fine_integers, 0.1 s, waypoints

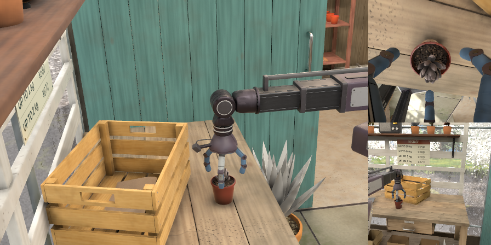R 344 576 101, 0 0 -100, 72 -69 0, 110, tips 0 -63 146, 55 32 146, -54 31 146. Camera -646 1299 844, 78 -46 -41, -53 -84 -6
34397,57608,10097,-28902,-12265,-88,10982,0,-6284,14633,5451,3161,14628,-5444,3148,14635

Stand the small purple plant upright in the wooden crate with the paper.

34402,57636,6482,-28901,-12263,-93,10871,0,-6207,14664,5472,3185,14626,-5449,3156,14627
